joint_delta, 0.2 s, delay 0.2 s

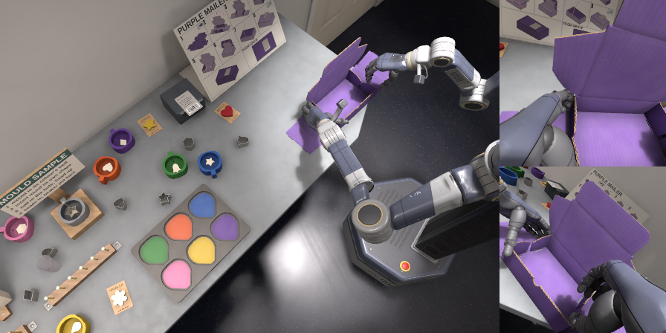R joints 25 20 -47 118 7 -88 18, 464 -87 121, 10 8 -99, 98 19 11, 32, tips 15 23 125, 21 70 125, 4 70 125, -12 71 122, -27 73 109. L joints 49 66 -105 81 93 -25 40, 548 74 45, -14 -74 -66, -98 2 19, 96, tips 16 30 112, 21 -123 113, 4 -122 115, -13 -120 113, -28 -114 95. Torso joints 572. Base. Camera 360 817 1183, 23 -33 -92, -81 -59 1

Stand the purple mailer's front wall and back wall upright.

R634460545525703555213501t500499500i500500500m500500500r500500500l500500500 L501496499499496506497500t498496502i500503502m500501501r500502501l500499499
